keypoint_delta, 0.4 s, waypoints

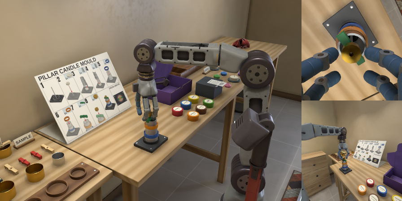R -16 555 1032, 0 100 0, 38 0 -93, 33, tips 19 -24 147, 18 25 147, -18 24 147, -18 -24 147. Base. Camera 695, 0 43 90, 100 0 0

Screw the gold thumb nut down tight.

R509500489466499478530500526t500500500i500500500m500500500r500500500 B500500500
